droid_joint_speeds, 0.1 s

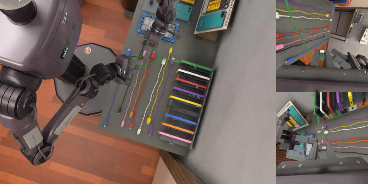R joints 6 36 -68 124 11 -51 72, 350 51 185, 54 50 -68, 9 -84 -54, 23. L joints 62 61 -101 102 -32 29 125, 371 104 162, -13 -81 -57, 1 -58 82, 16. Torso joints 899. Base. Camera 428 -171 1334, -4 10 -99, 95 31 0

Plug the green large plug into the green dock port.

[-0.24, -0.46, -0.54, -0.35, 1.62, 0.49, -1.01, 0.79, -0.04, -0.15, 0.04, 0.00, 0.04, -0.12, 0.10, 1.00, -0.001, 0.000, 0.000, 0.00]
